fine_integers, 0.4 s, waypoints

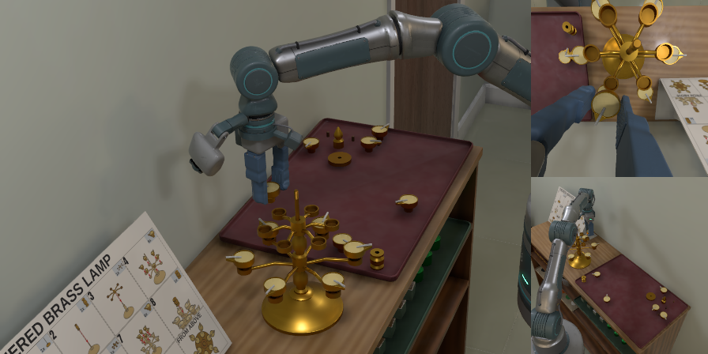R 703 203 1087, 1 0 -100, 62 79 0, 39. Base. Camera 515 1593 1961, 11 -85 -51, -99 -9 -6
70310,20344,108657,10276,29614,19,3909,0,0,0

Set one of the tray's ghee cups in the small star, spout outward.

70020,20442,108529,10281,29618,15,0,8,23,0
